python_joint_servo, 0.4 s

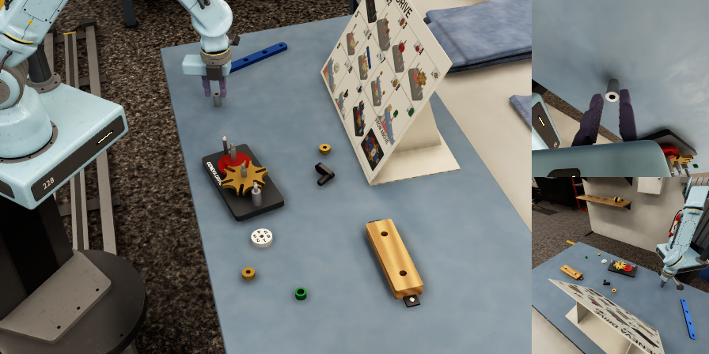R joints -40 36 9 114 -18 36 111, 378 336 41, -1 0 -100, 91 42 -1, 25. Torso joints 535. Camera 1344 -786 1064, -46 60 -66, 83 56 -7
arm.servo_j([-0.698, 0.630, 0.150, 1.989, -0.320, 0.628, 1.932])
arm.gripper.move(0.025)
torso.move(0.535)

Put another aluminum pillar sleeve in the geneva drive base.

arm.servo_j([-0.710, 0.642, 0.137, 2.002, -0.318, 0.590, 1.951])
